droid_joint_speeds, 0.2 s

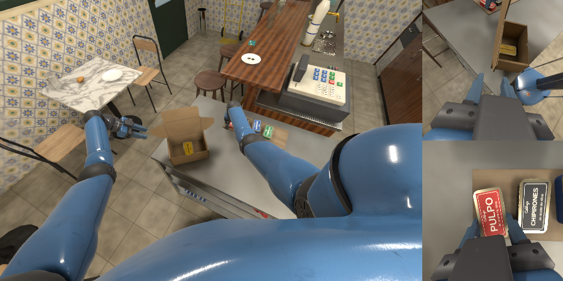R joints 10 41 38 -7 -62 24, 703 -355 28, 27 -17 -95, -52 -85 0, 57. L joints 11 47 44 44 -101 -100, 666 174 171, -5 -70 -71, -100 6 1, 40. Torso joints 801. Base. Head -17 57. Camera 98 -21 834, 53 -16 -83, -30 -95 0

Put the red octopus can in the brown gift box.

[-0.01, -0.21, 0.62, 0.02, -0.40, -0.04, 0.52, 0.00, -0.02, 0.04, 0.00, -0.01, 0.01, 0.58, 0.000, 0.000, 0.000, 0.00, 0.00, 0.00]
